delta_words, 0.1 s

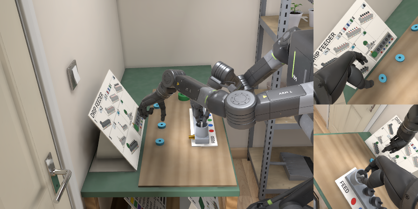R 141 732 1152, 0 100 0, -92 0 -38, 2, tips 15 34 124, 16 57 125, 7 45 62, -10 42 56, -22 42 51. L -58 697 1149, 0 100 0, 92 0 -40, 62, tips 15 -8 125, 24 -85 126, 6 -85 125, -10 -40 66, -21 -39 60. Base. Camera 843, -3 49 87, 100 7 0

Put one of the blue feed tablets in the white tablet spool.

R left 15 up 11 away 10 tipaway 0 open 14t500489500i499512500m500500502r501497503l500500503 L right 0 open 1t500500500i500500500m500499500r500500500l500500500 B500500500
